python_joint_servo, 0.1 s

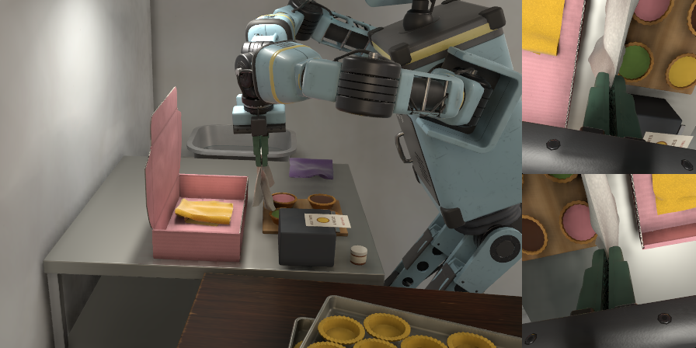R joints 134 -3 -109 78 121 -70 -16, 461 107 155, -7 13 -99, 100 -1 -7, 3. L joints 131 49 -104 108 107 -83 -34, 462 217 155, -8 -10 -99, -100 2 8, 3. Torso joints 432. Base. Camera 458 1451 580, 0 -94 -35, -100 -1 3
right.servo_j([2.344, -0.059, -1.899, 1.359, 2.111, -1.219, -0.281])
right.gripper.move(0.003)
left.servo_j([2.288, 0.848, -1.819, 1.888, 1.875, -1.446, -0.588])
left.gripper.move(0.003)
torso.move(0.432)
base.move(0.000, 0.000, 0.000)

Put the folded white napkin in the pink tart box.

right.servo_j([2.309, -0.083, -1.901, 1.264, 2.106, -1.246, -0.339])
right.gripper.move(0.002)
left.servo_j([2.279, 0.816, -1.837, 1.810, 1.875, -1.438, -0.640])
torso.move(0.433)
